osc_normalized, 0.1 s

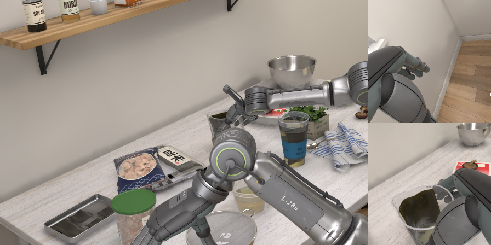R 619 -729 94, 62 -25 -75, -35 -94 3, 114, tips 18 -13 147, 25 124 148, 4 124 149, -15 125 145, -33 123 122. L 729 265 268, 0 0 -100, -100 0 0, 114, tips 18 13 147, 25 -124 148, 5 -124 149, -15 -125 145, -33 -123 122. Camera 636 1194 935, 6 -92 -39, -99 -2 -10

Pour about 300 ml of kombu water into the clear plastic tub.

[-0.022, 0.009, 0.028, 0.000, 0.000, 0.000, -1.00, 0.000, 0.000, 0.000, 0.000, 0.000, 0.000, 0.000, 0.000, 0.000, 0.000, 0.000, 0.000, 0.000, 0.000, 0.000, 0.000, 0.000, 0.000, 0.000, 0.000, 0.000, -1.00, 0.000, 0.000, 0.000, 0.000, 0.000, 0.000, 0.000, 0.000, 0.000, 0.000, 0.000, 0.000, 0.000, 0.000, 0.000]
